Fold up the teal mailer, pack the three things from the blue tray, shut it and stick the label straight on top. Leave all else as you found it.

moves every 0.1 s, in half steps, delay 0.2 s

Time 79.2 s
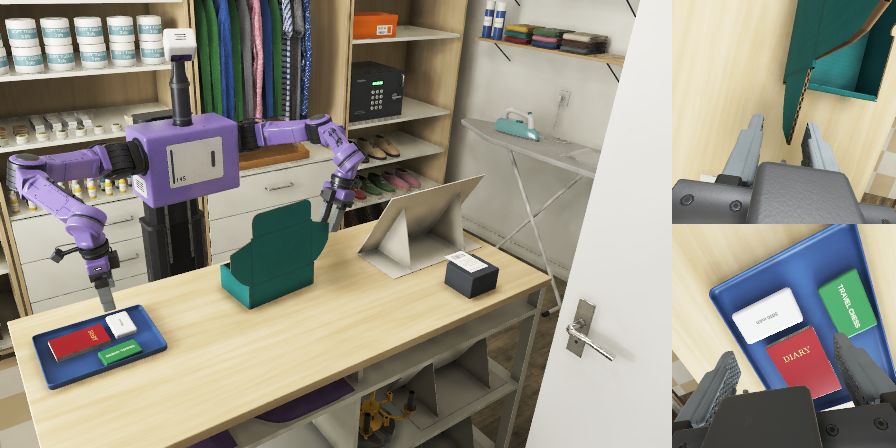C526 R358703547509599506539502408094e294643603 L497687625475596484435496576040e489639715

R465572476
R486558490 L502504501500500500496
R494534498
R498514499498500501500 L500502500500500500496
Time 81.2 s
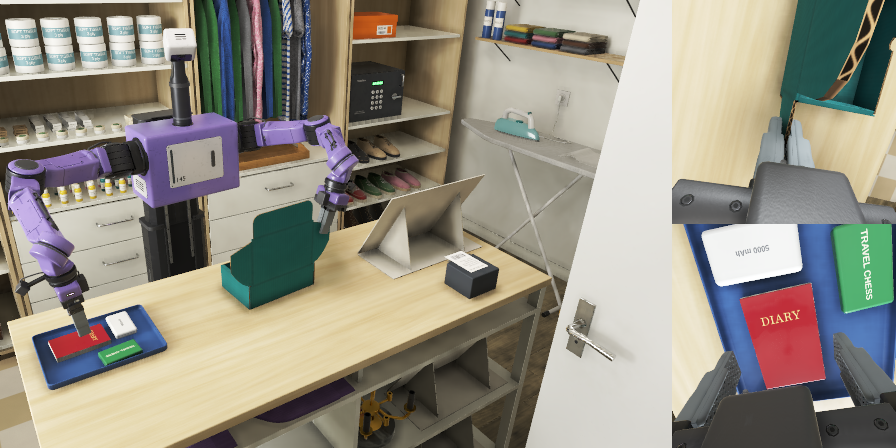C526 R344717538510599507559500419094e293647603 L494688622475595483435497576007e489639713

R498554499499498498500
R498550499
R500534500
hold
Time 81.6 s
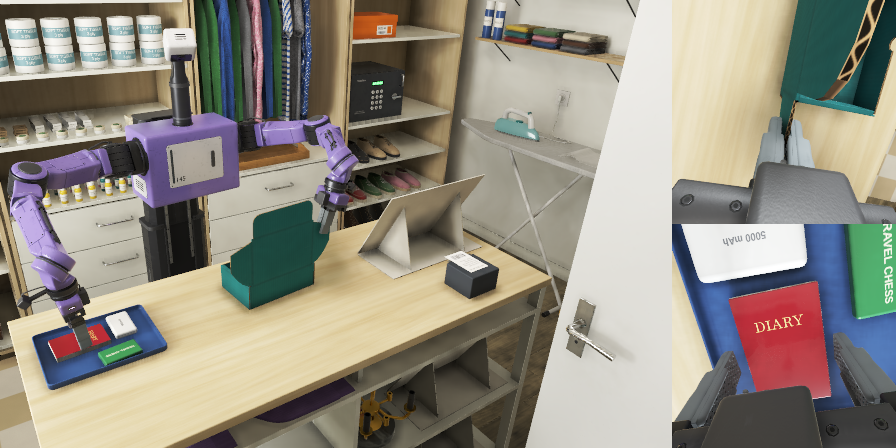C526 R343726538509599508560500420094e295649601 L494689622475595483435497576007e489639713

hold
hold
R500502500500500500476
hold
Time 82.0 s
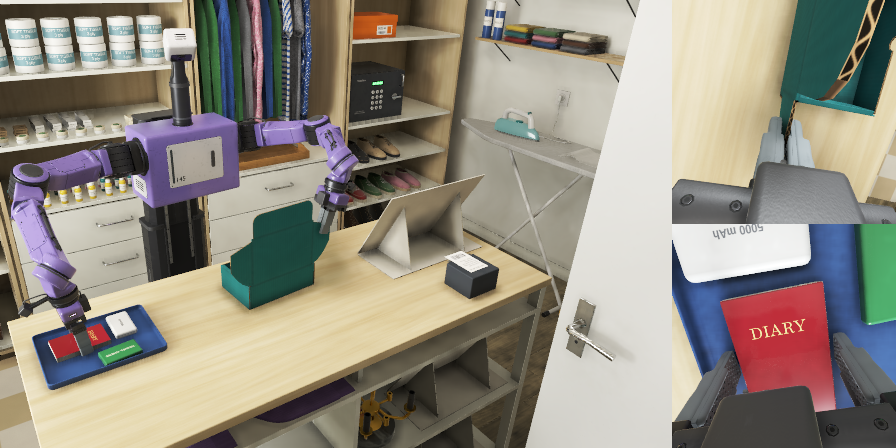C526 R343730538510599507561500421094e296650601 L494689622475595483435497576007e489639713

hold
hold
R500500500
R500484500
R500464500
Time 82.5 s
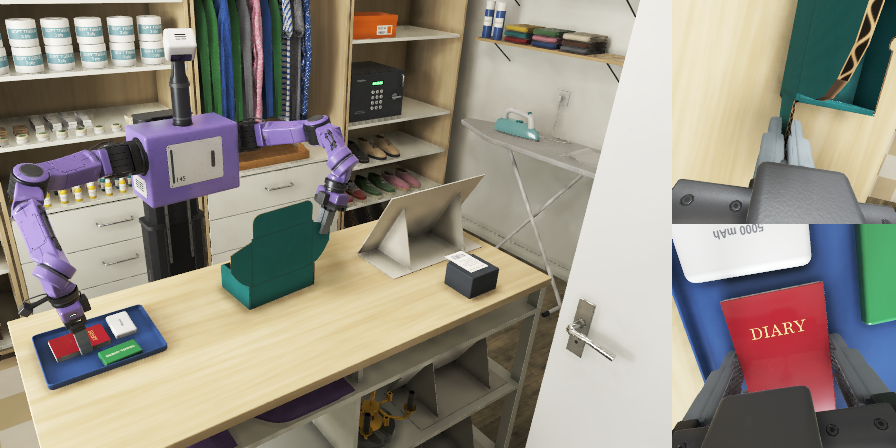C526 R343730538510599507561499421084e296650601 L494688622475595483435497576007e489639713

R500440500e483494510
R500428500
R500446500
R500472500
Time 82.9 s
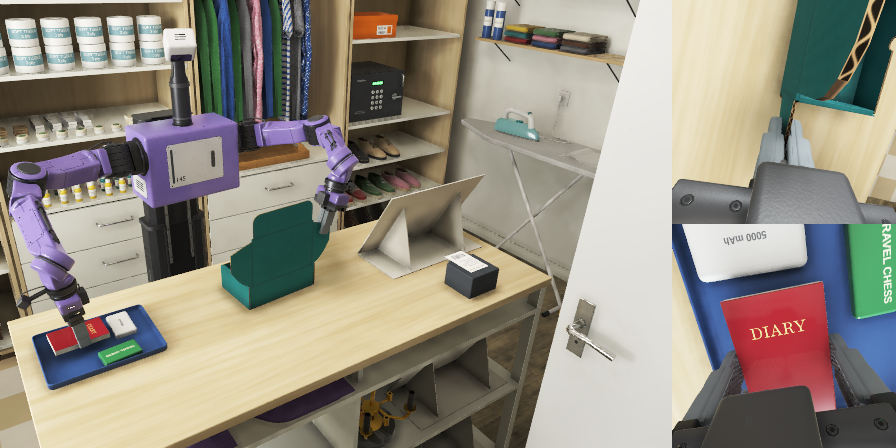C526 R343723538510599507561499420084e294649602 L494688622475595483435497576007e489639713

hold
hold
hold
R499480502
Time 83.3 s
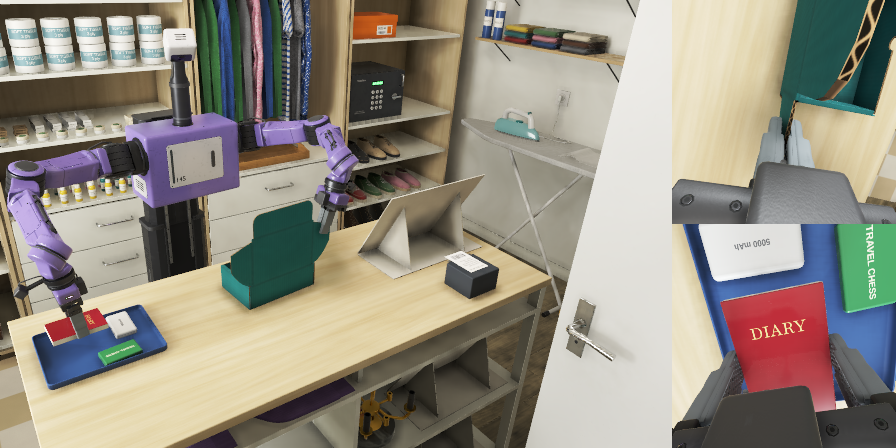C526 R343718538510599507561500421084e293648603 L494688622475595483435497576007e489639713

R505456505499502502500
R526432517499510502500
R555428535499522502500
R585446555501534502500
R605474571501544504500
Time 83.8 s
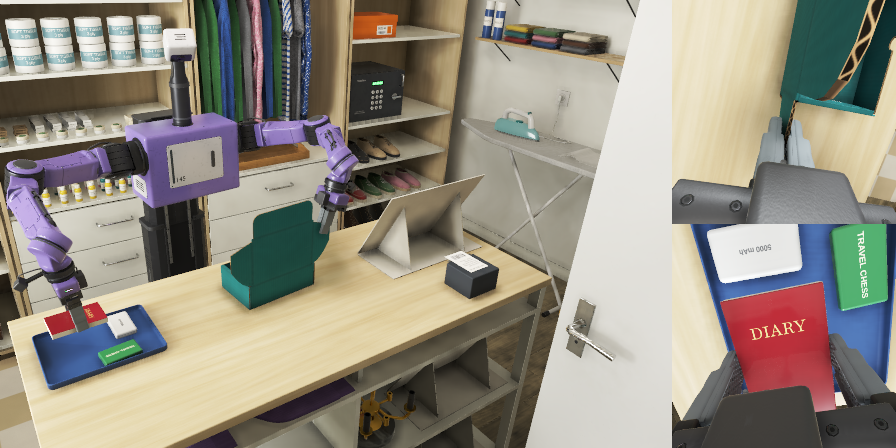C526 R344712538510599507559500419084e292647604 L494688622475596483435497576007e489639713

R617494581501550504500
R623502584499550502500e535472486
R623502584500550500500e543468485
R623502584500550500500e557464482
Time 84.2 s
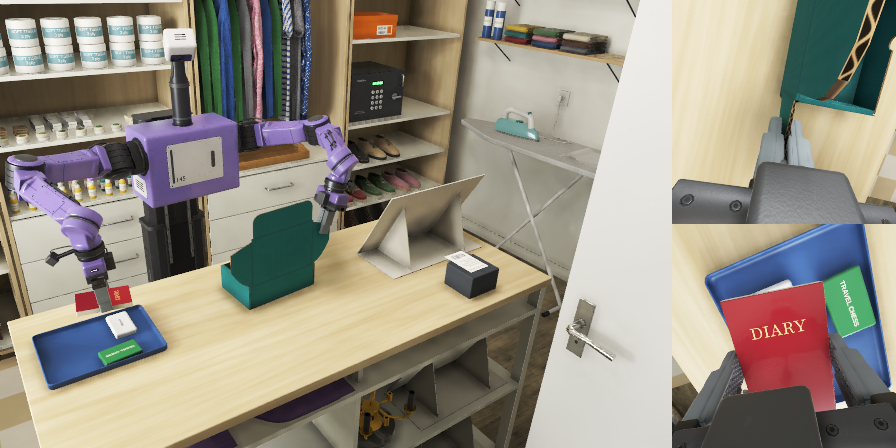C526 R361705549509600504538501407084e294643603 L494689622475595483435497576007e489639713

R623502584500552500500e571456482
R625502585500552500500e581452484
R625502585500552500500e592450487
R625502585498550499500e601448494
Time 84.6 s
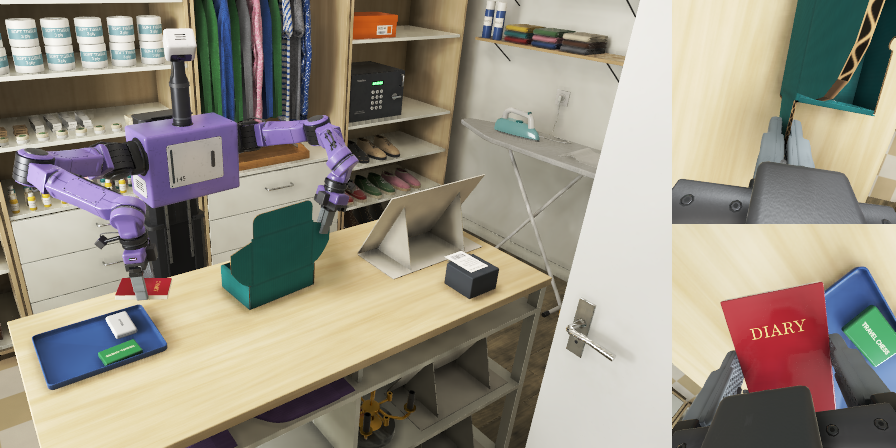C526 R382705564508600501508500400084e304637600 L494688622475595483435497576007e489639713

R623502584499550498500e608450500
R623504584499550498500e616454508
R623502584499552498500e620456517
R625502585499552498500e625460527
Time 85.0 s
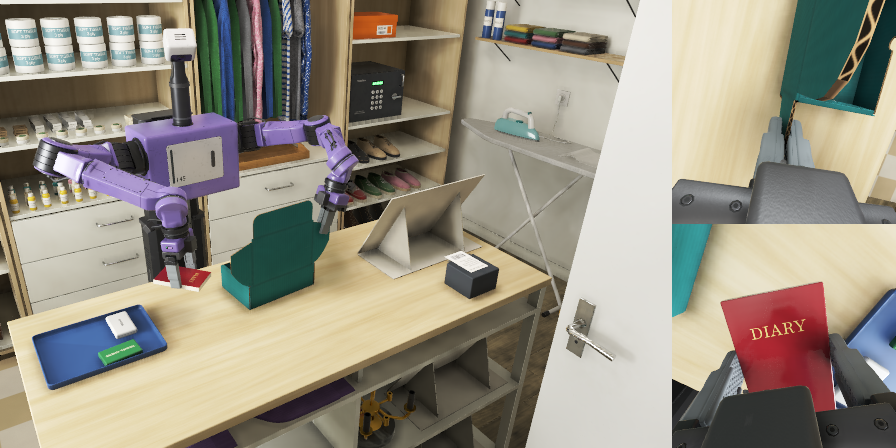C526 R404705578507600497476499403084e321628598 L494689622475595483435497576007e489639713

R625502585499550496500e627466538
R625504585499550496500e626474546
R621506584499550496500e623482553
R614512578499546496500e615492557
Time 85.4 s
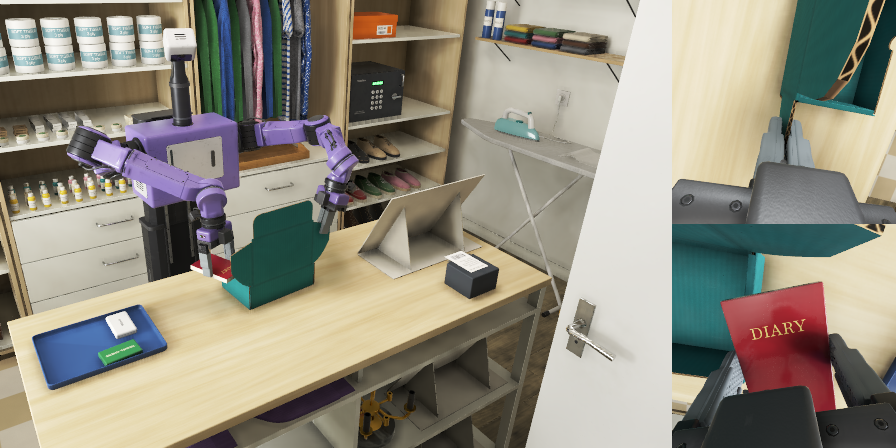C526 R425705593507600494447498415084e343621602 L494689622475595483435497576007e489639713

R586536558499534496500e590510542
R553566535499520496500
R523588514
R510596503
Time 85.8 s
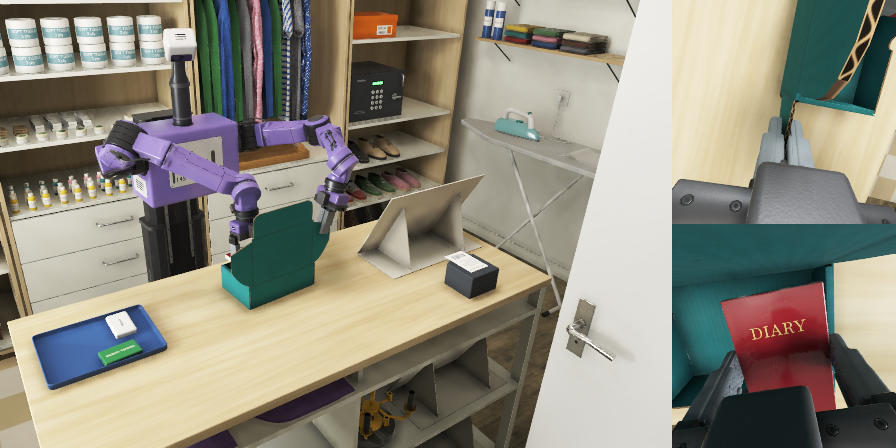C526 R445707606506599491426499433084e364620611 L494689622475595483435497576007e489639713

R505590497
R503578497e517540492
R506560493
R506544491
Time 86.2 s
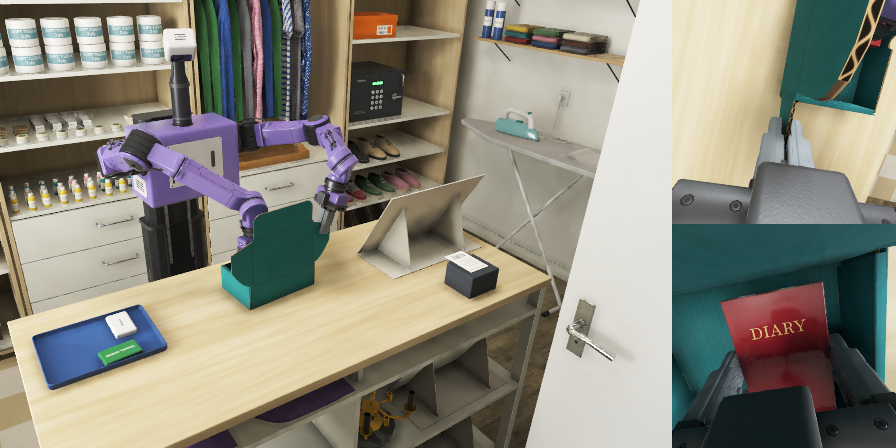C526 R448722608507599491423499436084e371627612 L494689622476596483435497576007e489639713

R506526493
hold
hold
hold
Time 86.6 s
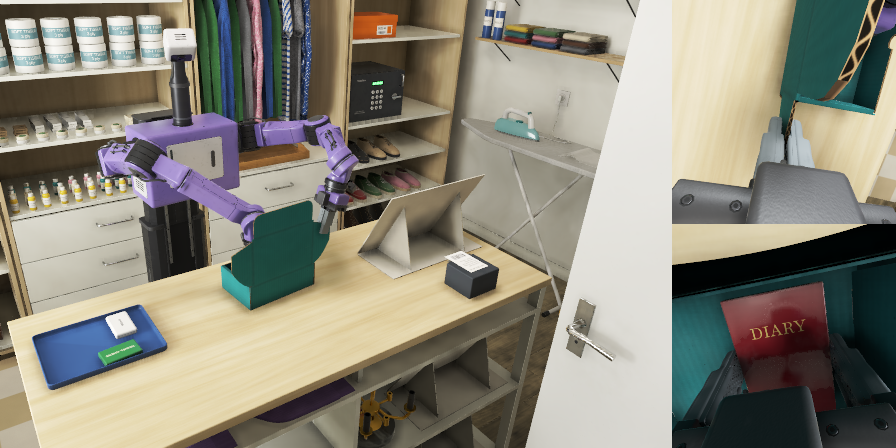C526 R449730606507599490423499436085e373633611 L494688622475596483435497576007e489639713

R500502500
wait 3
R500502500500500500510
hold
hold
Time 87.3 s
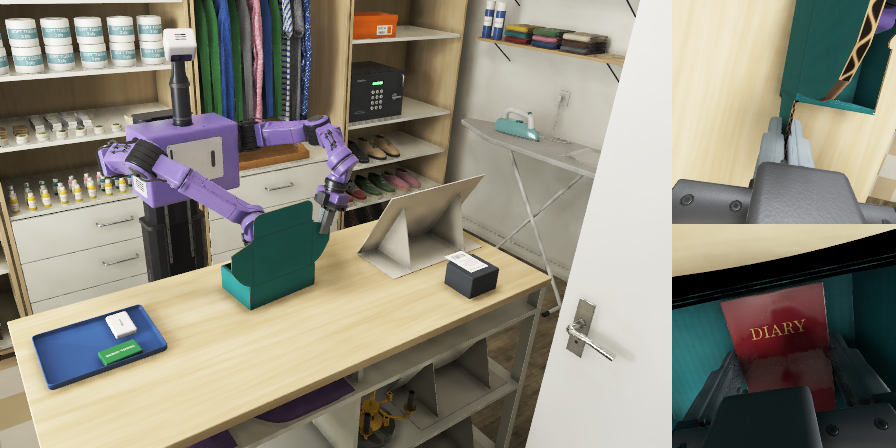C526 R449730606507599490424499436084e373633611 L494689622475596483435497576007e489639713

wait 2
R498488499
R498466501
R500430500
R500398500500500500478e468444504
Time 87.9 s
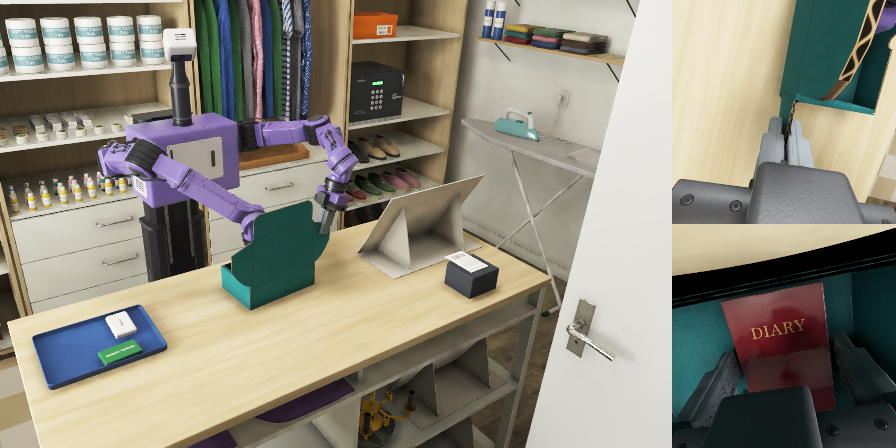C526 R449729606507599490424499436094e373633611 L494689622475596483435497576007e489639713

R486382492e452438500
R466384481502502501500e438438494
R434416462e418446482
R403456443502504501500e402460472
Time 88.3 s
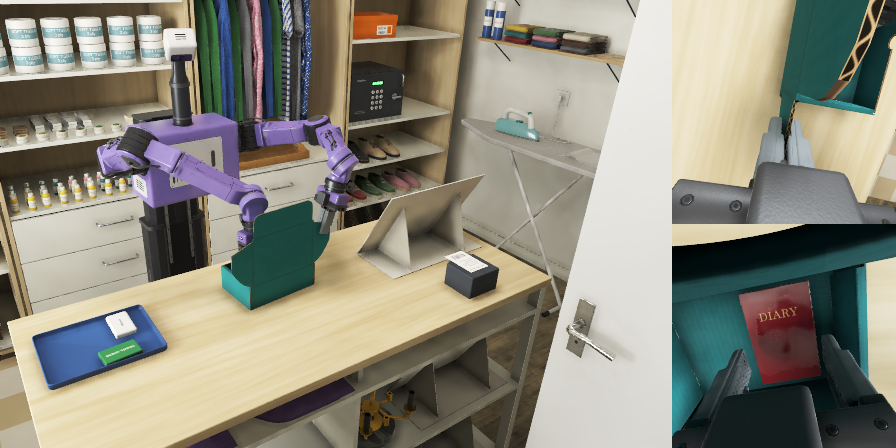C526 R448712606508599490423500436072e369625611 L494689622475596483435497576007e489639713

R382488431e387476466
R373500425499504502500e380486468
R371502425499504502500e379494474 L498502499
R372502427e377500480
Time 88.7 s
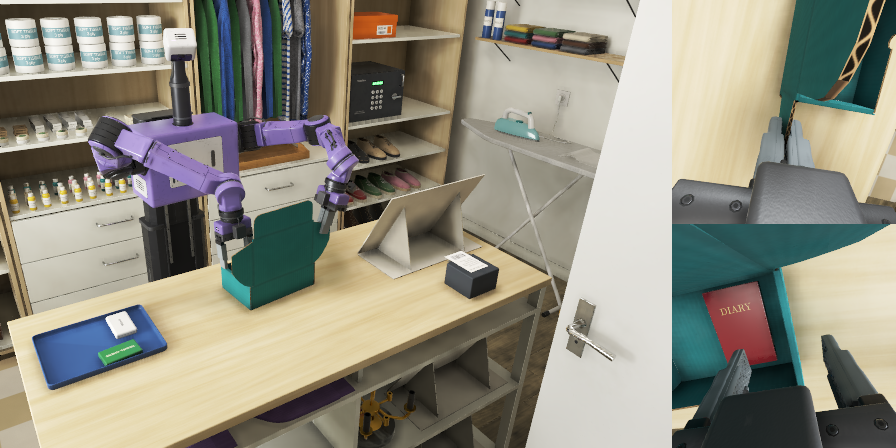C526 R431703596508599491422500437072e353617607 L494689622475595483435497576007e489639713

R372502427499504502500e377508486
R370502426e378516493
R371502425499504502500e380522499
R370502426501504502500e383530504
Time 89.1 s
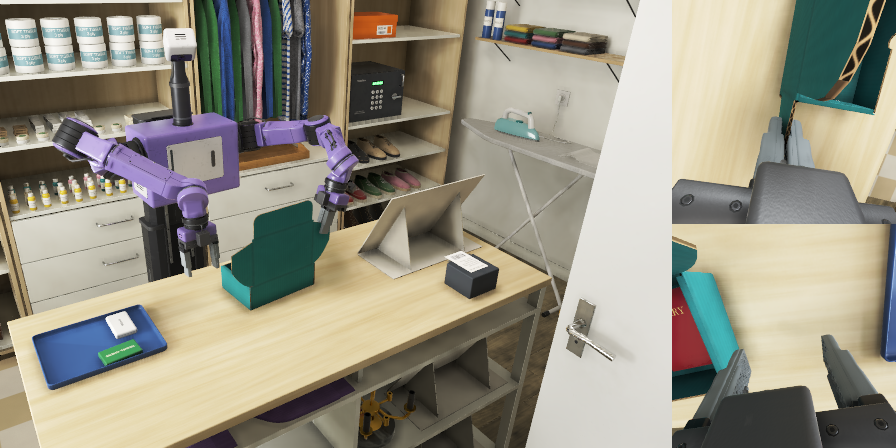C526 R409703583508599490421500439072e331617603 L494689622475595483435497576007e489639713

R370504426501504502500e385536511
R371504425499504502500e390544516
R371504425499504502500e397550520
R374506427499504502500e407554523
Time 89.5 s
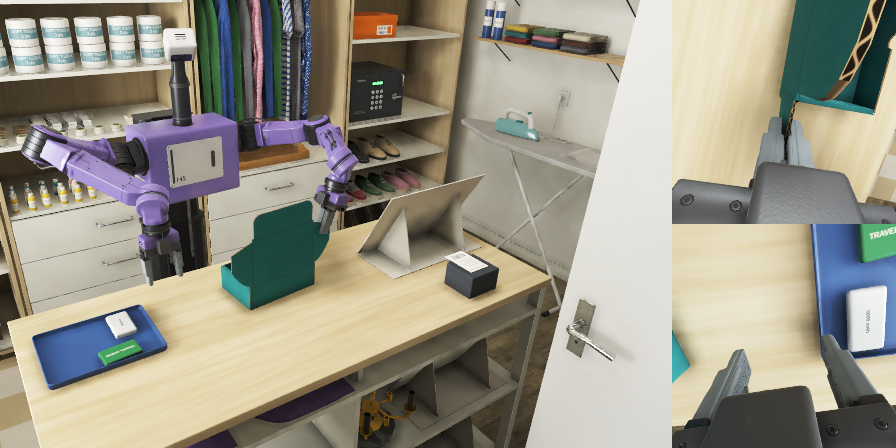C526 R387703570507599490420500440072e310623603 L494688622475595483435497576007e489639713

R390526438e427554518
R416552451e452550510
R446568469499502502500
R473570485
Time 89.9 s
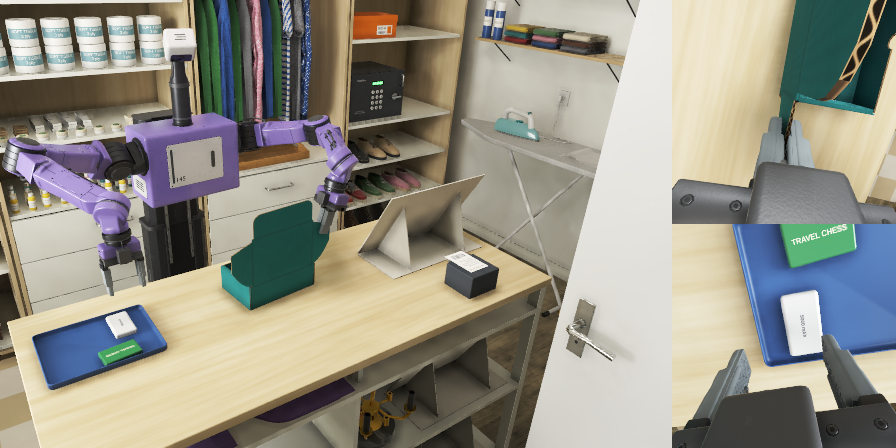C526 R366705558507599490419500441072e294633606 L494688622476596483435497576007e489639713

R491552496
hold
hold
hold
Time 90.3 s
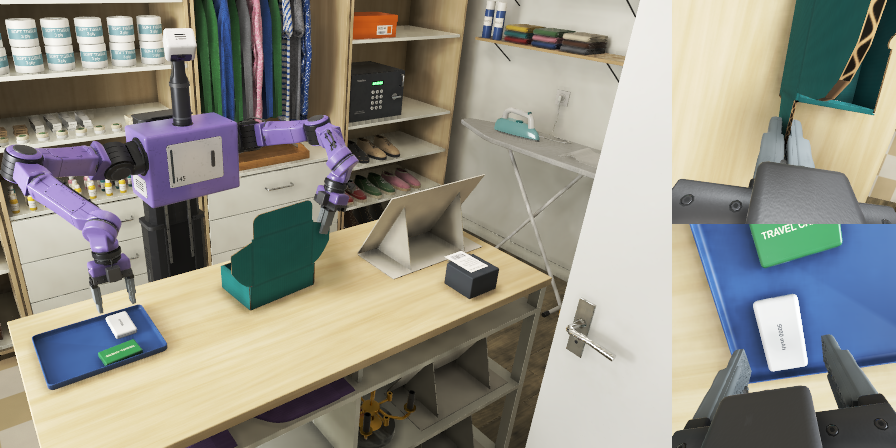C526 R362715555507599490418500442072e291638606 L494688622475595483435497576007e489639713

R504524501
R508546502
R508562502
R506560502
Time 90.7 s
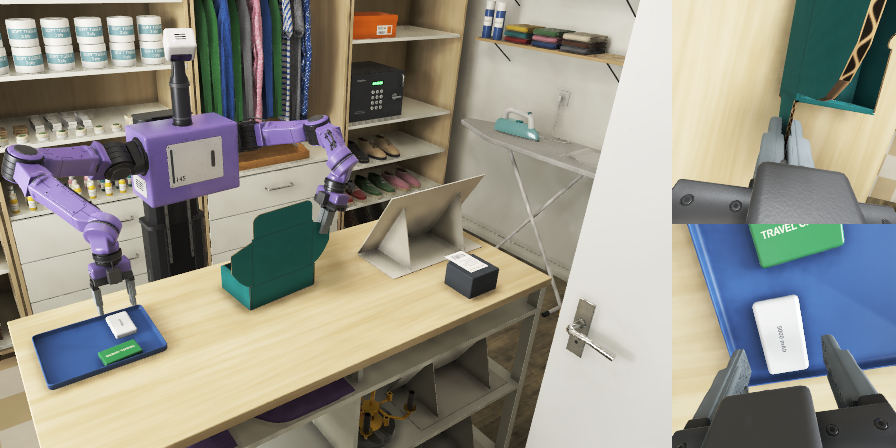C526 R362717556507599490418500442072e292638606 L494688622475595483435497576007e489639713

R504556501
R502550501501500498500
R500534500
R500518500
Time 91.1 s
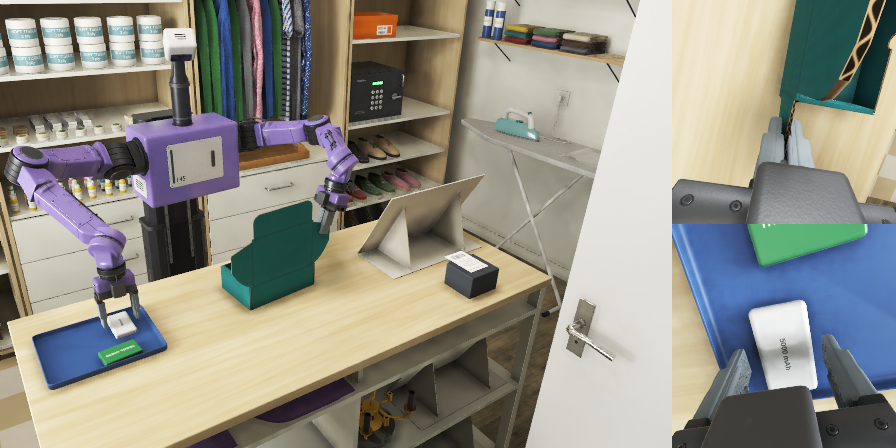C526 R363727556506599490418500442072e295638603 L494688622475595483435497576007e489639713

hold
hold
hold
R500502500500500500469
hold
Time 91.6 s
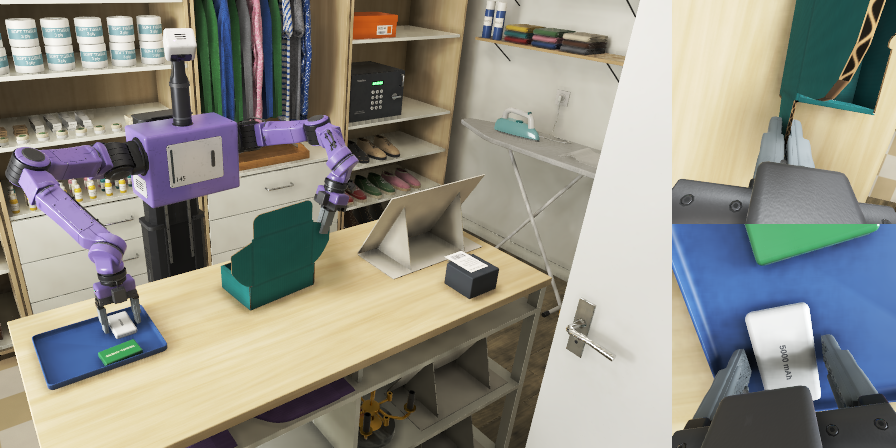C526 R363730556507599490418500442072e297639602 L494688622475595483435497576007e489639713

hold
hold
R500492500e491506504
R500474500
R500450500
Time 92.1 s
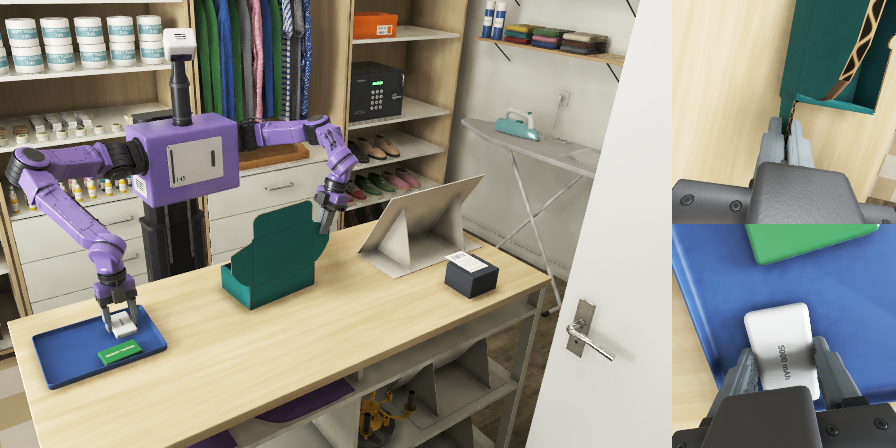C526 R363730556507599490418500442056e297639602 L494688622475595483435497576007e489639713

R500432500
R499436502
R499460502
hold
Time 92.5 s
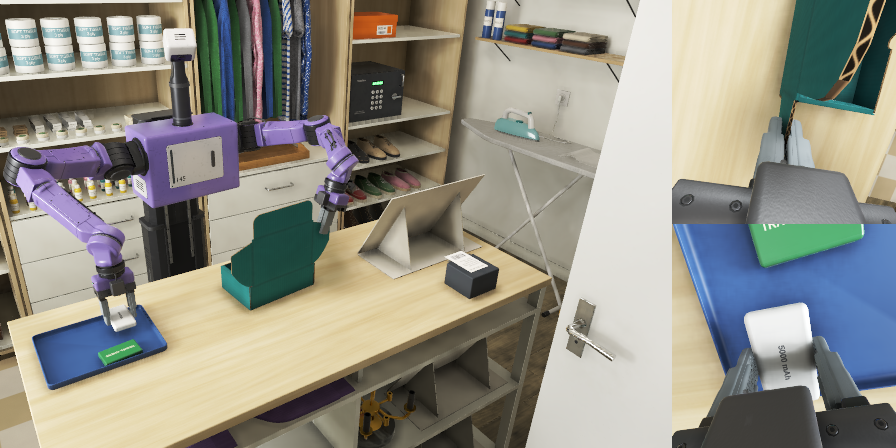C526 R363723556507599490418500442056e294639604 L494688622475595483435497576007e489639713

hold
hold
hold
R502478501
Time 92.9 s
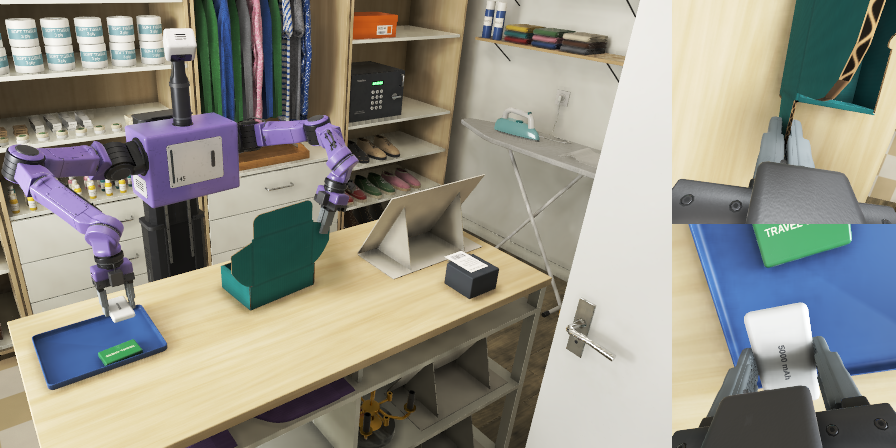C526 R363718556507599490418500442056e292638605 L494688622475595483435497576007e489639713

R507454504
R530432520
R560428541500498500500e525456500
R591448561e554442492
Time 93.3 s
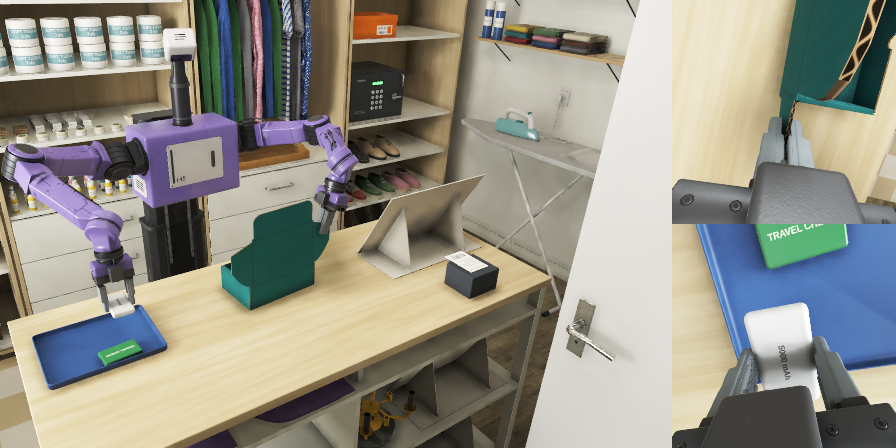C526 R363713556507599490418500442056e292637606 L494688622475595483435497576007e489639713

R615474574500496500500e578438486
R625496583500496500500e595440484
R628502586500496500500e605446486
R628502588e610454492
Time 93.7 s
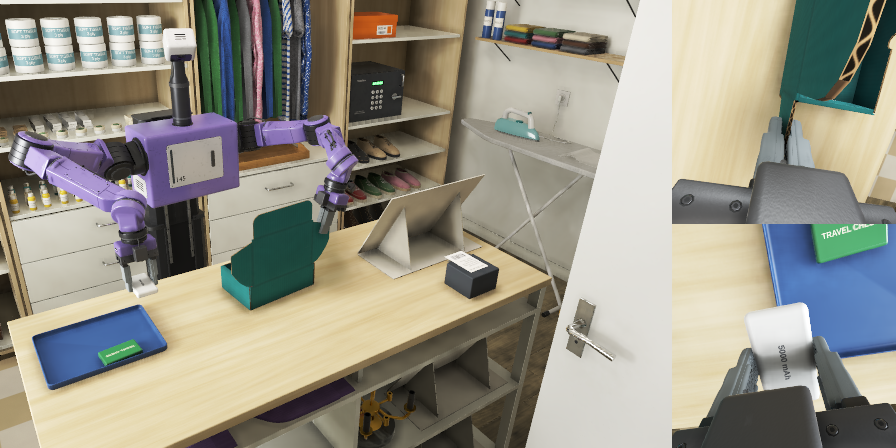C526 R379704566507599490419499441056e300628605 L494689622475595483435497576007e489639713

R628502586501496498500e615460497
R630502586e617468504
R630502586501496498500e622474509
R630504586501496498500e622480518
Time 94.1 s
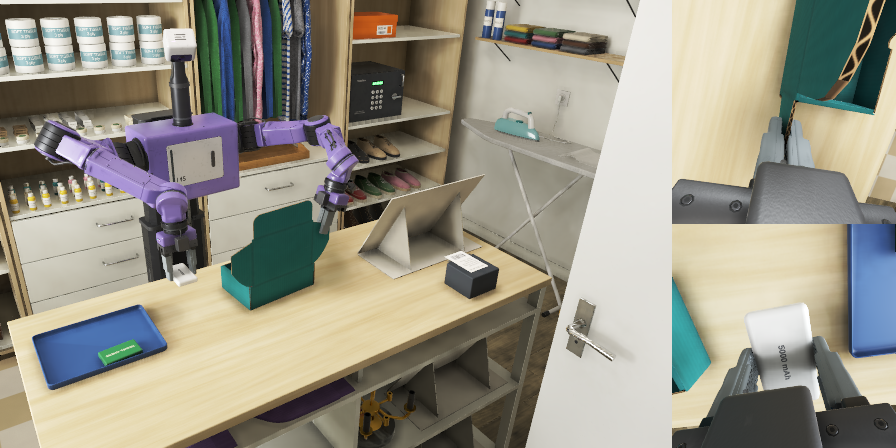C526 R402704581506599490420499439056e320619603 L494688622475595483435497576007e489639713

R628502586501496498500e622488524
R628502586501496498500e620496532
R628502586501496498500e618504537
R630502586e617510543
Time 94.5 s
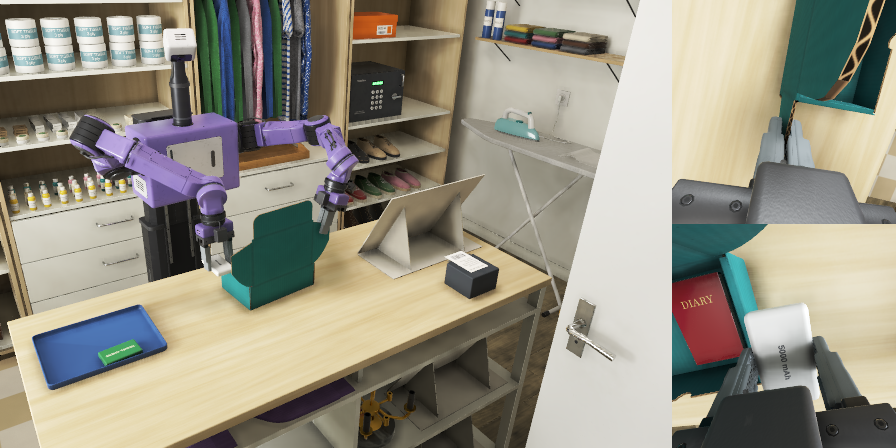C526 R424705596506599490422499438056e342616605 L494689622475595483435497576007e489639713

R631502584501496498500e613518549
R629502584e611526556
R624506580e604534561
R599528565499498498500e586542552
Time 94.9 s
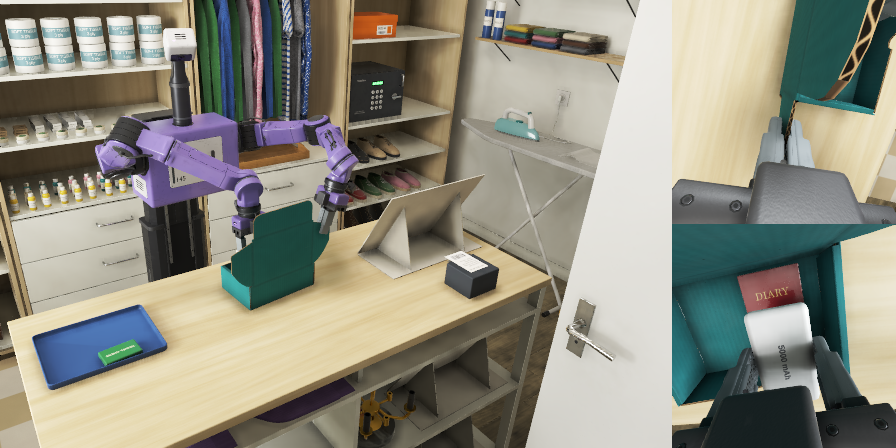C526 R447705611506599491423499436056e364618612 L494689622475595483435497576007e489639713

R571554544
R538582520
R517594505
R505594497501498498500
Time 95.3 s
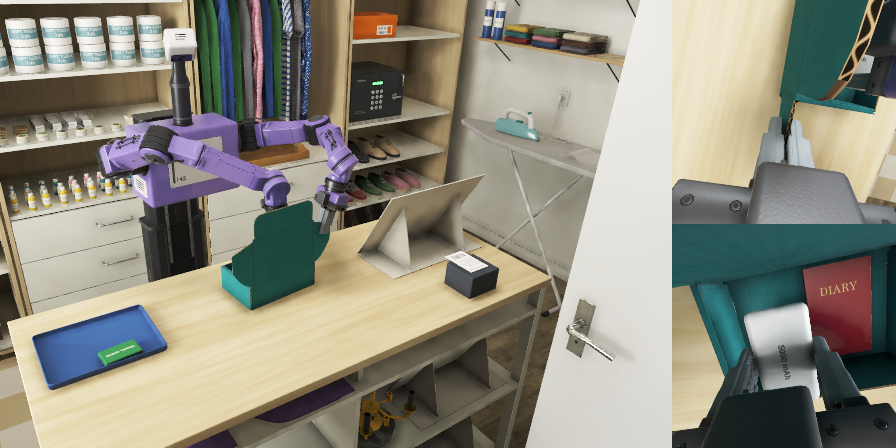C526 R463711622506599490424498435056e380626621 L494689622475595483435497576007e489639713

R502584494e514542495
R502566492e508536494
R502550492
R502528494
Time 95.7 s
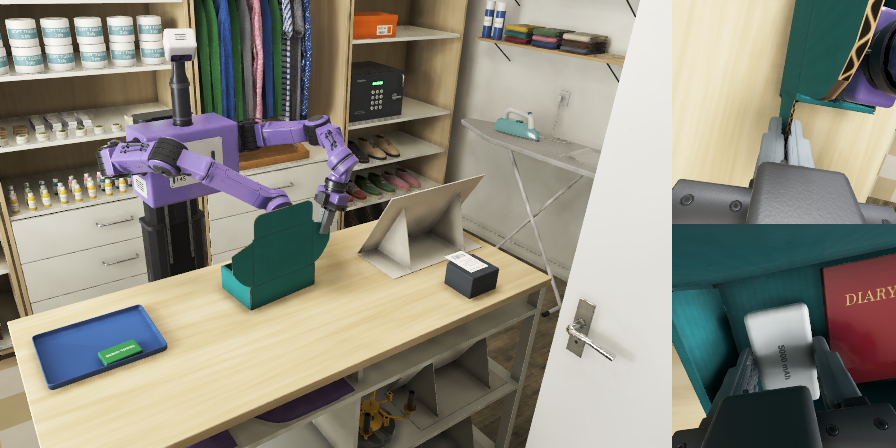C526 R464726622507599491424499435056e385635622 L494689622475595483435497576007e489639713

hold
hold
R499504498
hold
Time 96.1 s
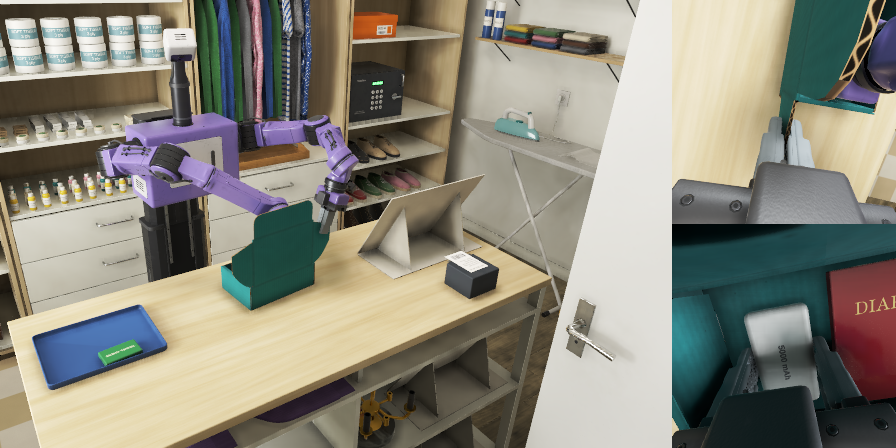C526 R465731622508599491424500434056e386639622 L494688622475595483435497576007e489639713

R500502500500500500500
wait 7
R500502500500500500510
hold
hold
R498488499
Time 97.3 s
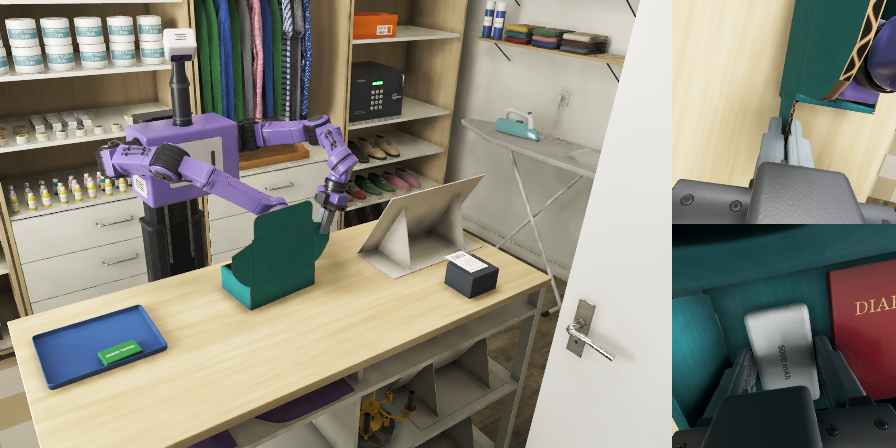C526 R465731622508599491424500434066e386639622 L494688622475595483435497576007e489639713

R499466498
R499430498
R499396498
R487380488e460428494
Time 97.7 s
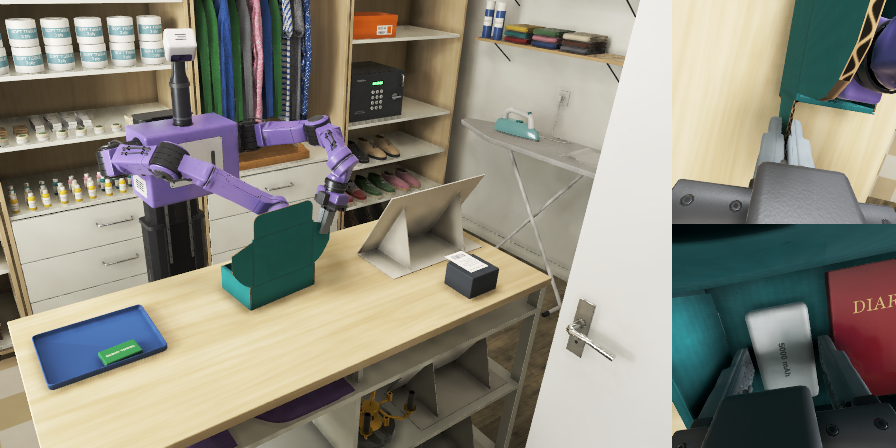C526 R465728622508599491424500435066e386637622 L494688622475595483435497576007e489639713

R465386470e444430479
R432420445e423438461
R405458421e407450446
R388486406499502502500e394464441
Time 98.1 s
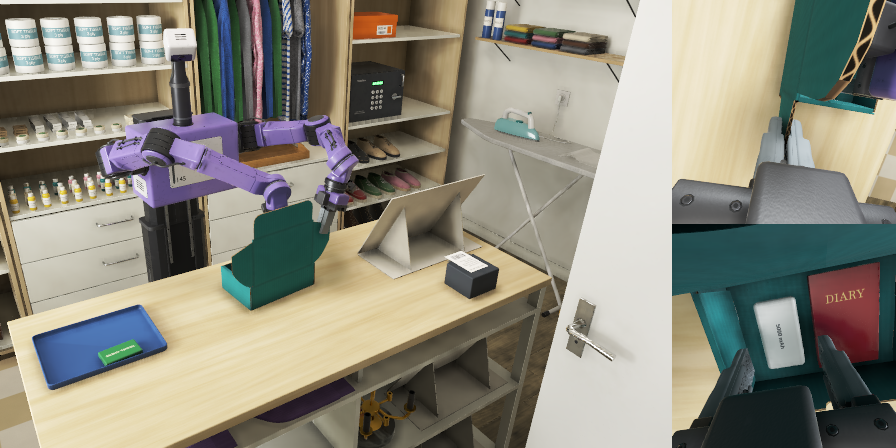C526 R463709620508599491424500435066e380626621 L494688622475595483435497576007e489639713

R380498400e389476442
R380502400e386484447
R378504399e384492455
R378504399e384498461
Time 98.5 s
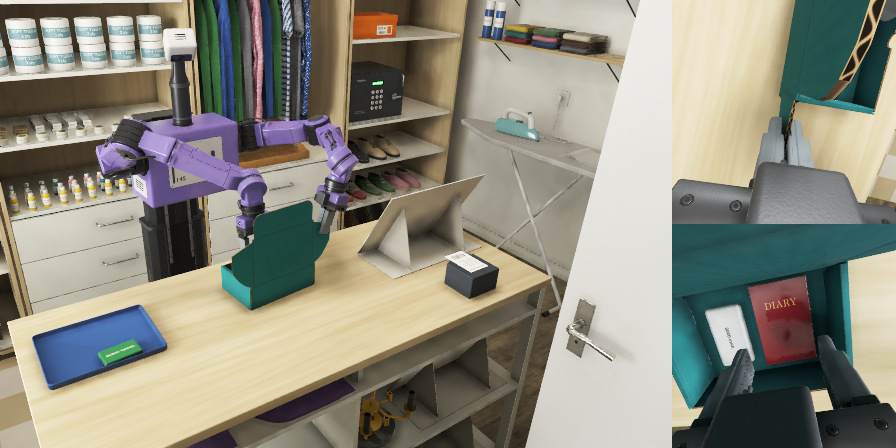C526 R445703605508599490424500435066e363619611 L494688622475595483435497576007e489639713

R378504399e384506467
R380504400499496502500e385512474
R380504400499490502509e388520479
R382504398501474504500e393532482
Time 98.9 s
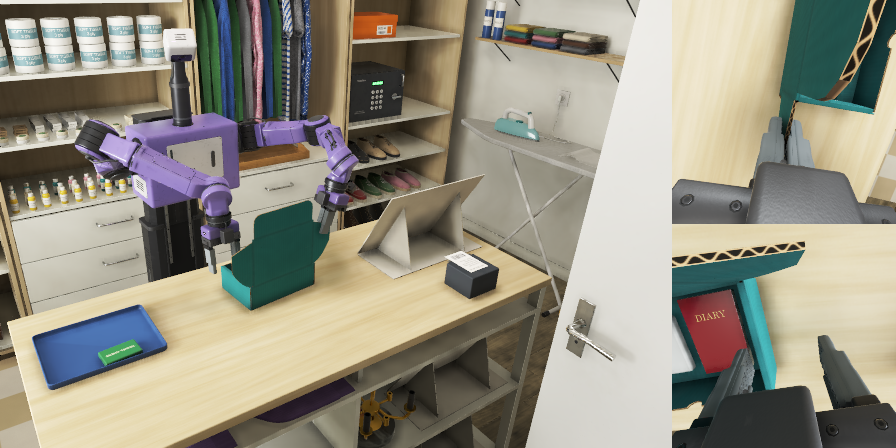C526 R424703587508599491424500435066e343619603 L494688622475595483435497576007e489639713

R385502395501454504500e401542484
R394504400502434507500e416548488
R407504407502420507500e434548491
R419504414501412504500
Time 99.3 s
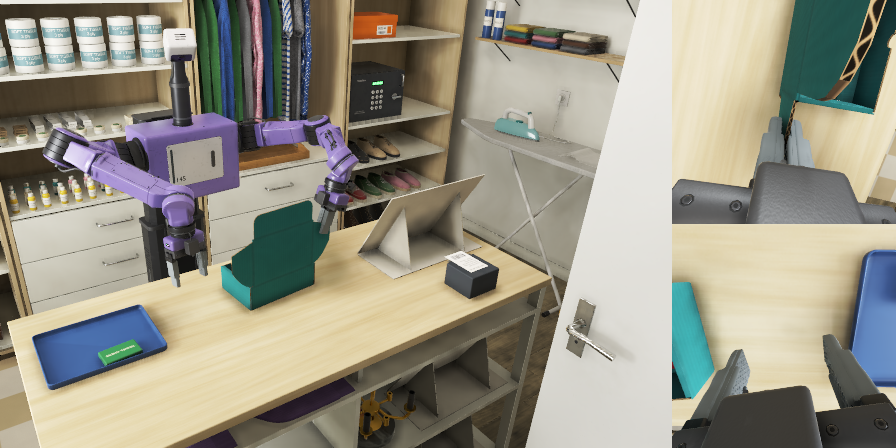C526 R404703570508599492434500425075e324624599 L494688622475595483435497576007e489639713

R424502418501408504500
R428502421501408502500
R429500423502408501500
R429502423501408498500
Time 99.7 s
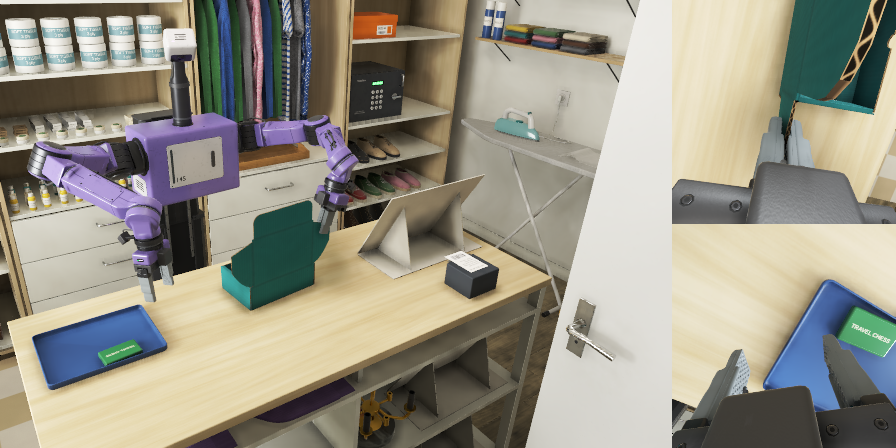C526 R389703554509600498479500402075e314633598 L494688622475595483435497576007e489639713

R429502423501408498500
R436516429501416496500e509534490
R446540440501428496500
R461562459499450498500
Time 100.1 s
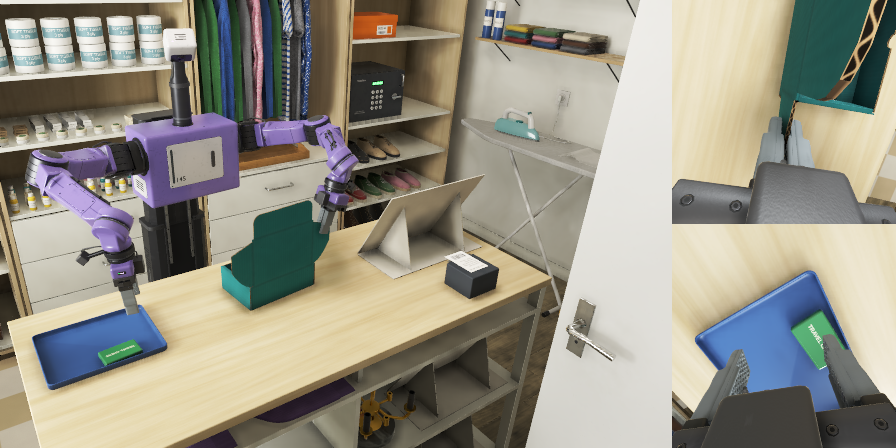C526 R377703540509600504534501406075e312638597 L494688622475595483435497576007e489639713

R479572478
R494558492498490499500
hold
hold
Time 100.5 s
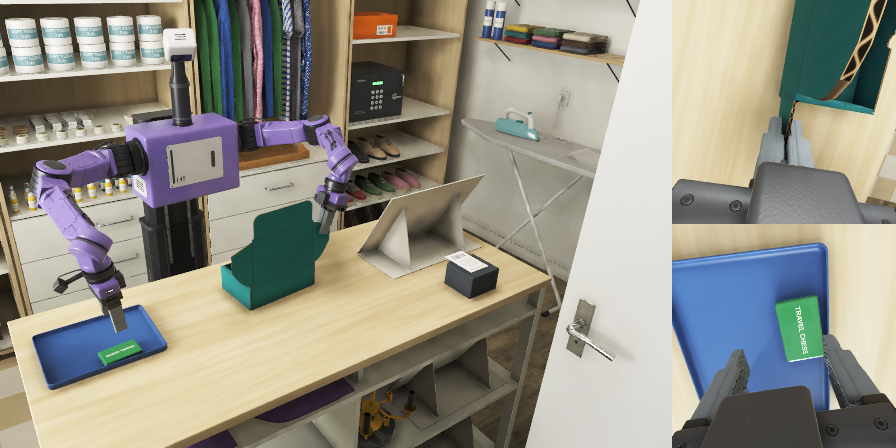C526 R369711532509599508564500423075e315645595 L494688622475595483435497576007e489639713

hold
hold
R498524501495502505500
R493544504491502510500
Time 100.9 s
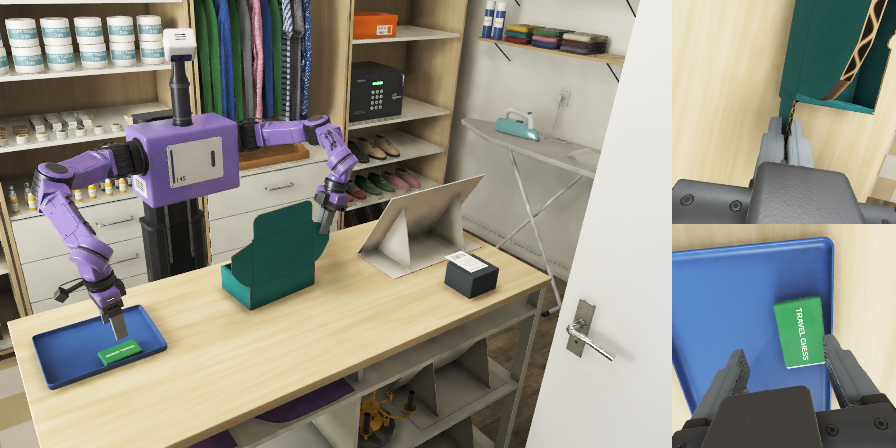C526 R369715532509599508565500424075e315646594 L494688622475595483435497576007e489639713

R490560506488502513500
R490560506488502513500
R495552503
R495540503
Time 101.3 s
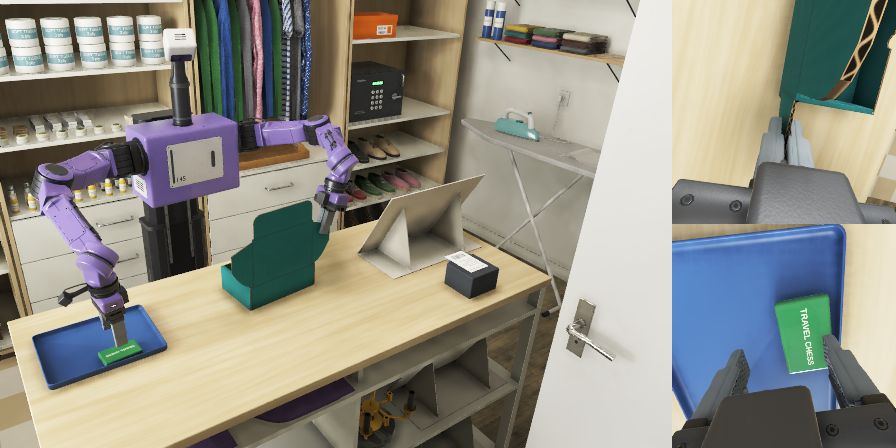C526 R368722533503600502564500423075e315647594 L494688622475595483435497576007e489639713

R497524505
R491512512
R488506515
R485506517
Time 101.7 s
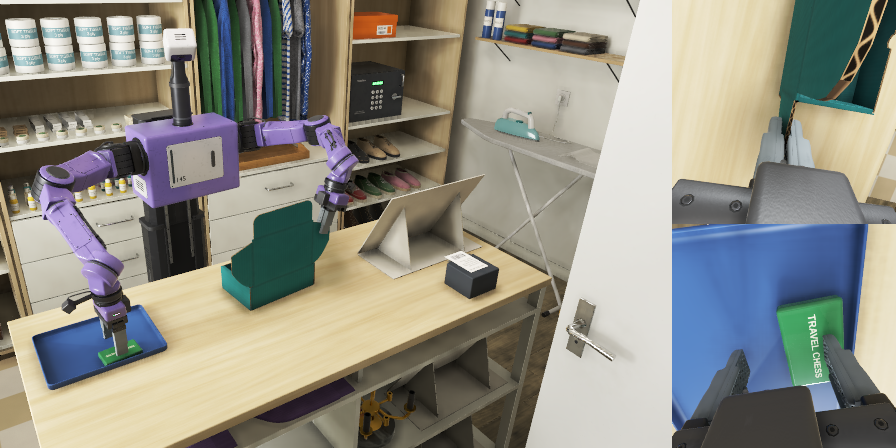C526 R367728533501600500564500423075e315648594 L494688622475595483435497576007e489639713

R486506515
R488502515
R497488505504500499500e486502505
R508472494508500494500e502496501
